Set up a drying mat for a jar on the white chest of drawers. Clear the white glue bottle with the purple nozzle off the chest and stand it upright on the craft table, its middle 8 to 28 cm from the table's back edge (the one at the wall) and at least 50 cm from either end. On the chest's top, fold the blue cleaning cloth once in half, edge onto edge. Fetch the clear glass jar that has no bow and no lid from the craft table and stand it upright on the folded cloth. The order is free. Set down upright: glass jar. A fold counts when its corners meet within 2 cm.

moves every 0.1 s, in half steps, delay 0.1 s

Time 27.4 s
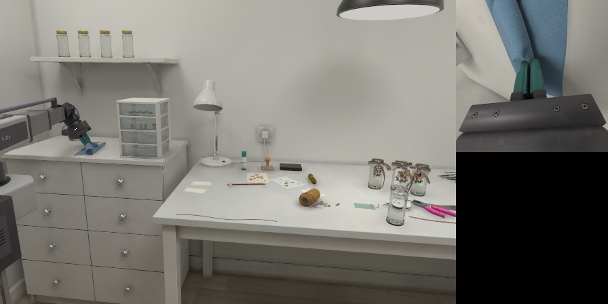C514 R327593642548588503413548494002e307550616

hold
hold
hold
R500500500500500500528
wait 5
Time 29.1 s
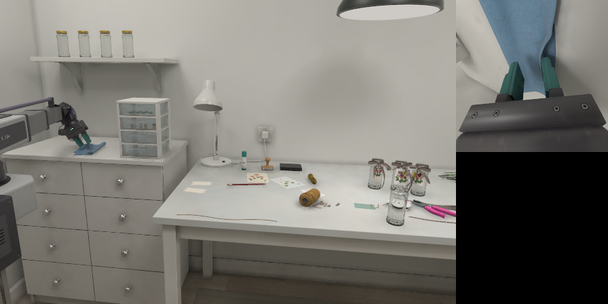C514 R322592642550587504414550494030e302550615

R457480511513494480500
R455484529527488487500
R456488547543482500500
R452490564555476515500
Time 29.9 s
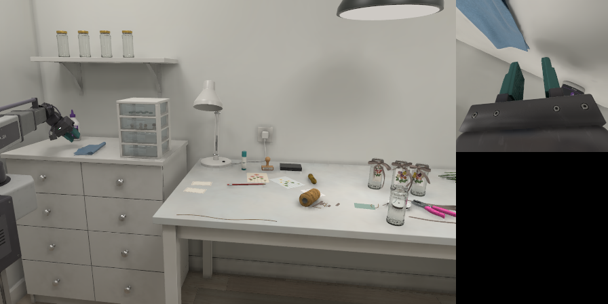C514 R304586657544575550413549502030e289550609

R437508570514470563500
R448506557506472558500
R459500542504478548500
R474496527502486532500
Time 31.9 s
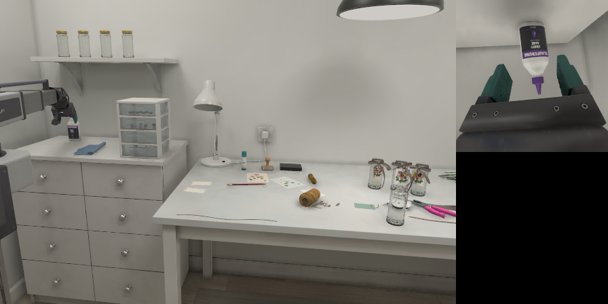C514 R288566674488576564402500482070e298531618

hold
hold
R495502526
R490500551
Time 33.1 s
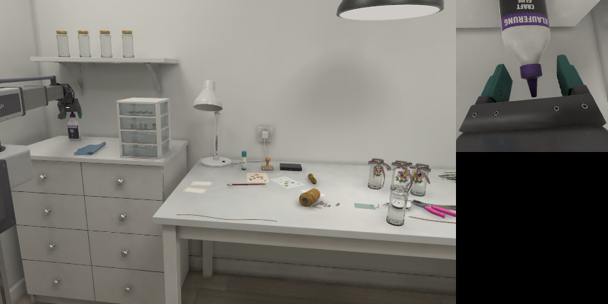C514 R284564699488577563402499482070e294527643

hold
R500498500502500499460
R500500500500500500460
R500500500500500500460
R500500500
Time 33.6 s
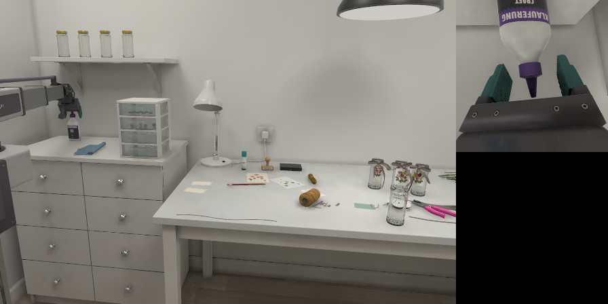C514 R283564700488576564402500482070e294527644

hold
R500500500500500500460
R500500500500500500460
R500500500500500500460
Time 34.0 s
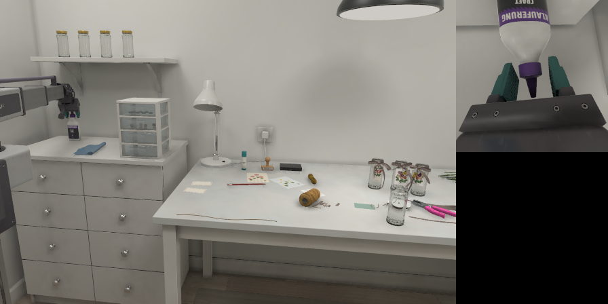C514 R283564700488576564402500482043e294527644

R500500500500500500466
hold
hold
hold
R502486484512500502500
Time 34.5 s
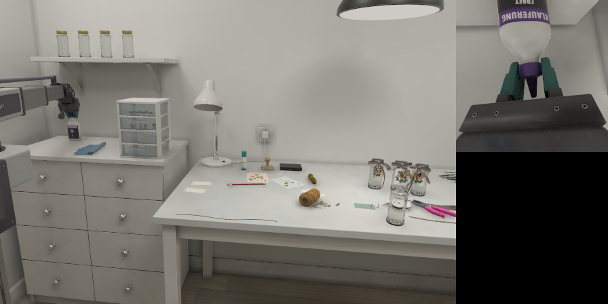C514 R284564700488576564402500482029e294527644

R506470467525500503500
R510458451535500506500
R513454445533500506500
R520462442528502506500
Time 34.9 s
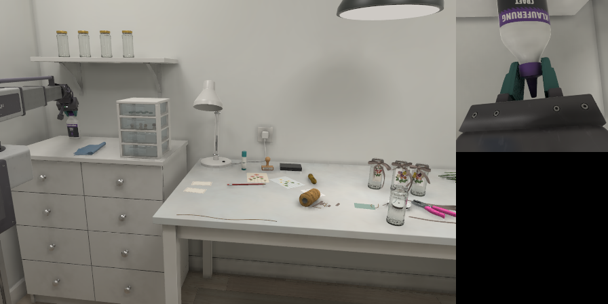C514 R284560695487567573402500482029e295527635

R531468436523504504500
R548482421512506502500
R564494406504508500500
R574500393500510500500
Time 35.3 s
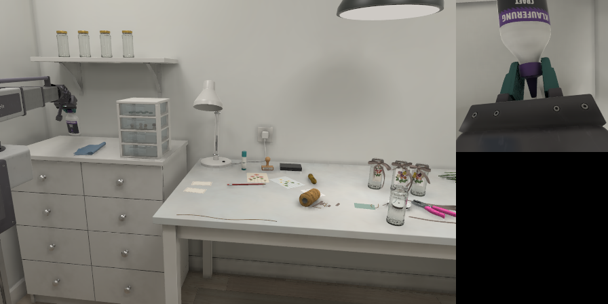C514 R290554682487555583401500484029e301527617

R578502387499512498500
R582502386497512499500
R582502386498512501500
R582502388498512501500
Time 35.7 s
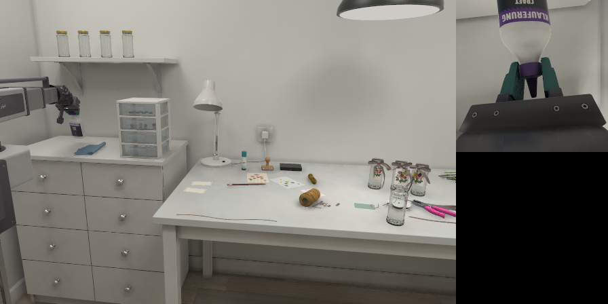C514 R305554661493555583400500491029e311527596

R583500383500512500500
R583500385499512498500
R582500386500512500500
R582500386498512501500
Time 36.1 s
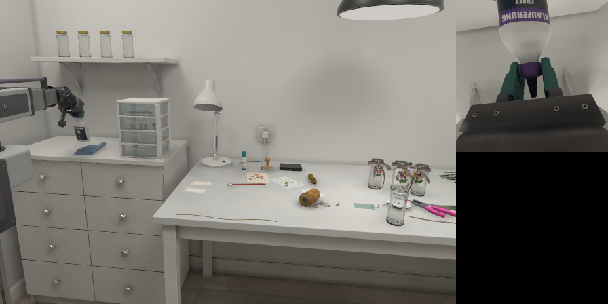C514 R320554639499555583400500499029e322527574

R582500386498512501500
R586502386497514499500
R589506389496514500500
R597514397492518501500
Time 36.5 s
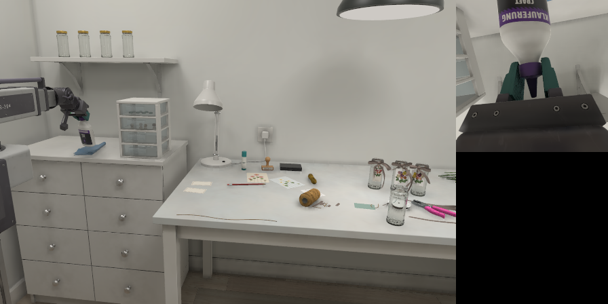C514 R336554618505556582400500506029e332527552

R602522405486520503500
R610530413478524504500
R610534424474524506500
R598530437476522505500
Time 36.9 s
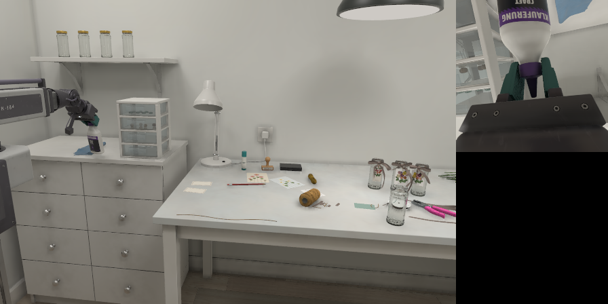C514 R355558599514563576402499519029e343527537

R578522454480518504500
R545512473487512501500
R520506490
hold
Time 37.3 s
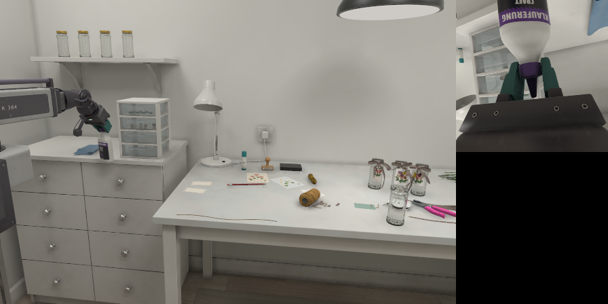C514 R370562589520573565405500530029e352527533

hold
hold
B500498500
B500493500
R500500500 B500486500
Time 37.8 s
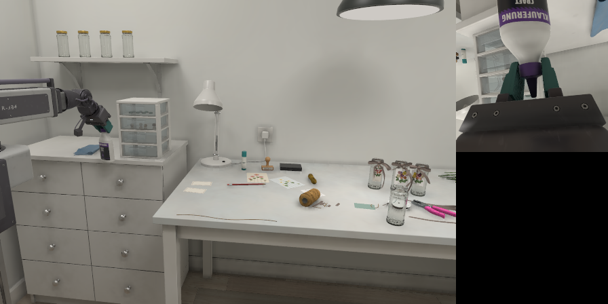C514 R371563589521573564405500531029e354527533

B500478500
B501470499
B501463499
B500456499
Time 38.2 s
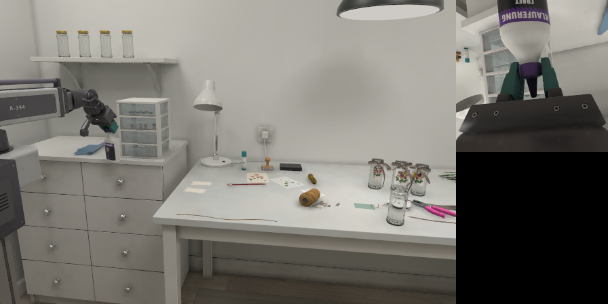C514 R379562588521573565405500531029e361527533

B500451499
B501444499
B502439499
B502435499
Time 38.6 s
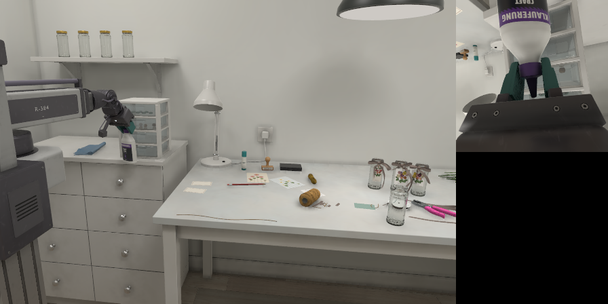C514 R403563585521573564405500531029e388527529

B501432499
B501429499
B501427499
B502425499
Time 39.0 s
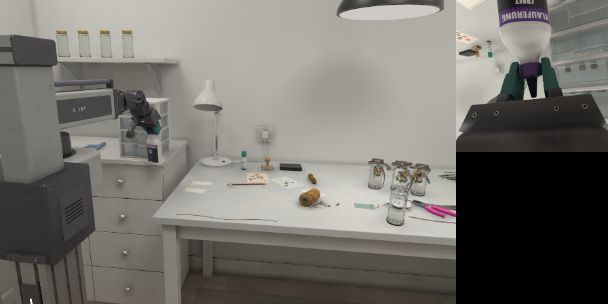C514 R428563581522573564405500531029e409527526

B502424499
B502424499
B502426499
B502428499
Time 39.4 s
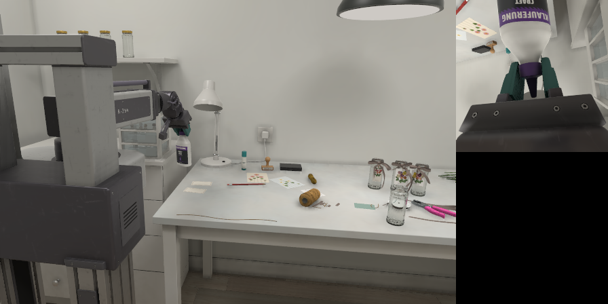C514 R463563577522573564405500532029e448527521

B501430499
B501433499
B502437499
B502443499
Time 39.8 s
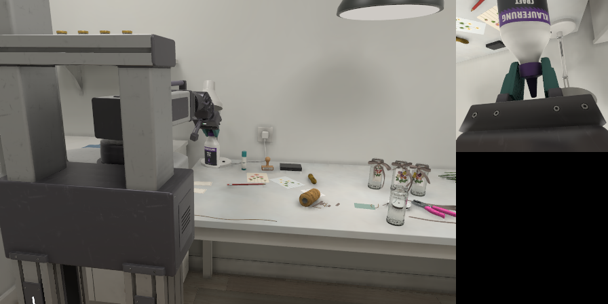C514 R488563573522573564405500532029e470527518

B501449499
B501454499
B501460499
B501467500
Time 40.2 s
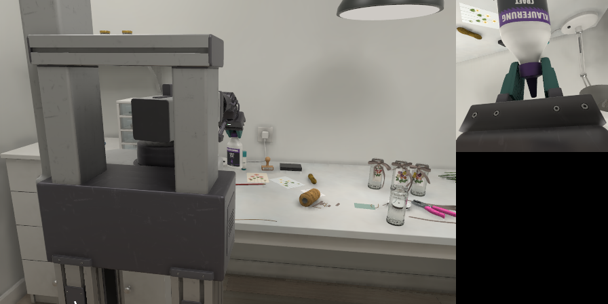C514 R511562570522573564405500532029e492527515

B501475500
B501483500
B500490500
hold
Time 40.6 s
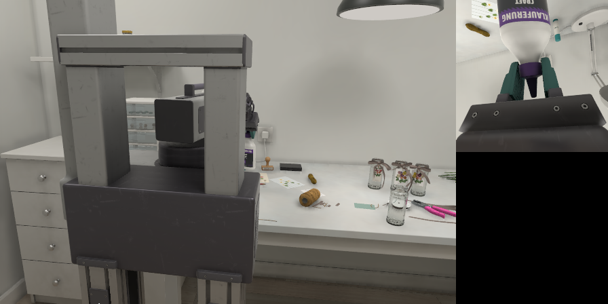C514 R522563569522573564405500532029e503527514

hold
hold
hold
hold
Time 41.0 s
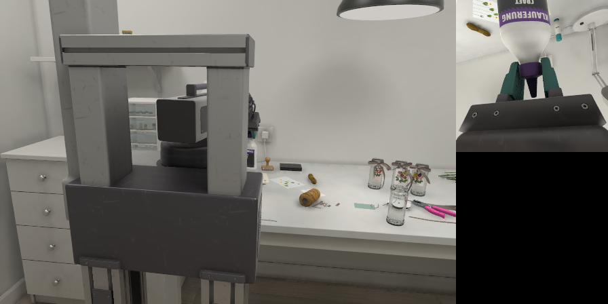C514 R523563569522573564405500532029e504527514

R530500514500502500500
R562500530498506501500
R598502548498510501500
R614502556498512501500
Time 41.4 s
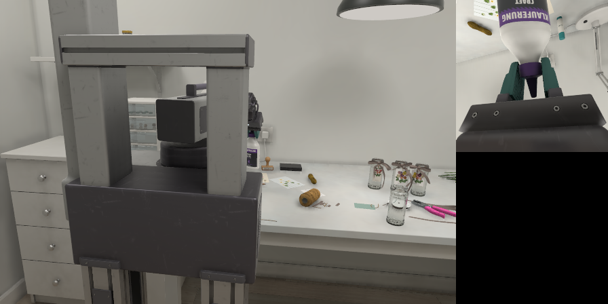C514 R528563571523574564406500534029e508527517

R620502560498512501500
R625502561498512501500
R628502562498512501500
R628502562498512501500
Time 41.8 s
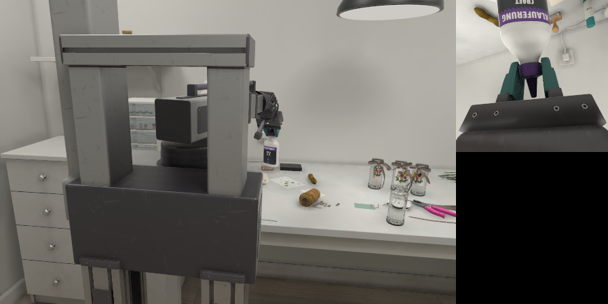C514 R550563582527575561409500541029e526527531

R626502562498514501500
R626502562498514501500
R626500562498514501500
R626500562498512501500
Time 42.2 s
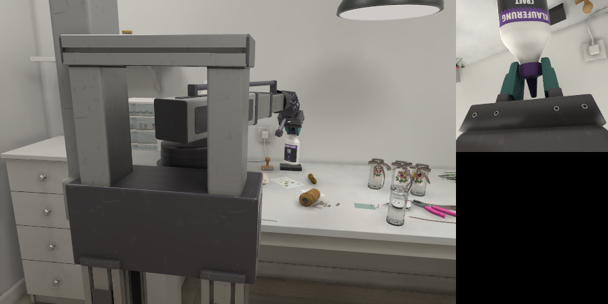C514 R575564594531576557412500548029e546527545

R628500562500512500500
R628502564500512500500
R628500564500514500500
R626500562499514498500
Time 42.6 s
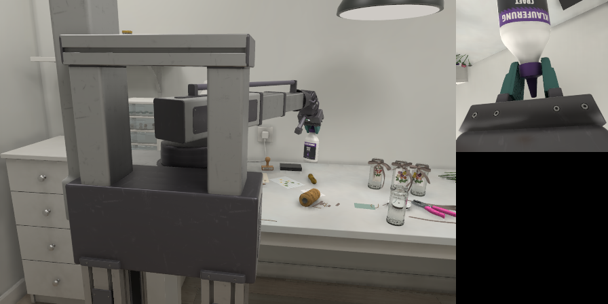C514 R599564606535576554416499555029e567527560

R623500561499512498500
R615500558500512500500
R596500549500510500500
R573498535500508500500
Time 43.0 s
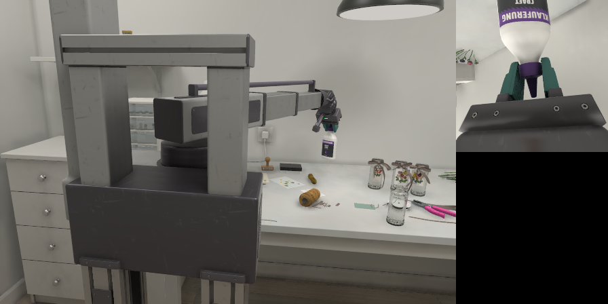C514 R623564618540577551421500562029e588527574

R540498518
R514498507
hold
hold
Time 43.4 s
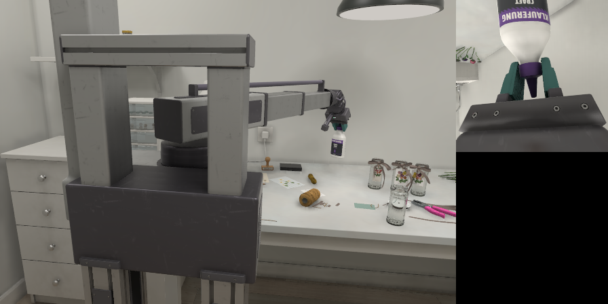C514 R633564623541577549424500564029e597527580

hold
hold
R498500501
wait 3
R500502500
R500514500e498516501
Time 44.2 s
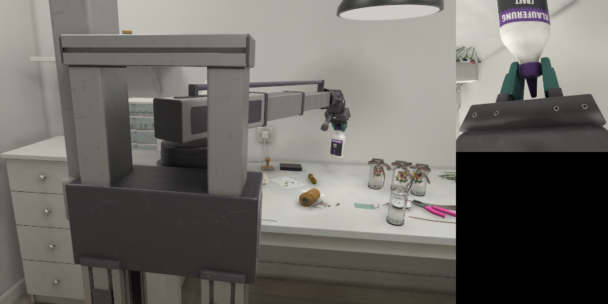C514 R633564623541577549424500564029e596527580

R500530500e498532501
R497548499e501544502
R497560499e502550504
R499562498e502552504
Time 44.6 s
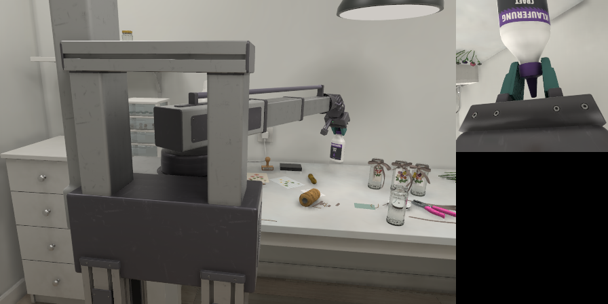C514 R632570623541577549424500564029e596532580

R500560500e502550504
R500558500e501550502
R500556500e501550502
R500556500e500550500
